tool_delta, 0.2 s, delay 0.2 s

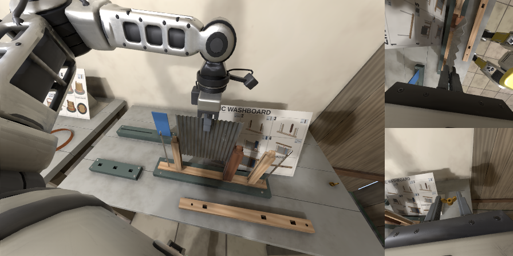R 579 252 159, -2 41 91, 100 0 2, 35. L 44 258 271, 0 100 0, -19 0 -98, 5. Base. Head 24 45. Camera 584, 0 70 71, 100 0 0

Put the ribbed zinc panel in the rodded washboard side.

R500500500500500500490 L499500528500500500496 B500500500
